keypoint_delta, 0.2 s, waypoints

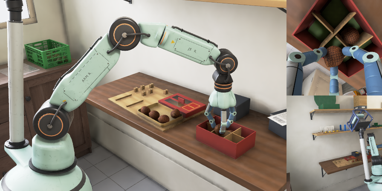R 256 589 1006, 0 100 0, 83 0 -56, 37, tips 0 -25 147, 23 13 147, -24 14 146. Base. Camera 675, -2 41 91, 100 5 0

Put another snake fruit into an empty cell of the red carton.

R500511501513500491488500509t500508498i492494497m506496498
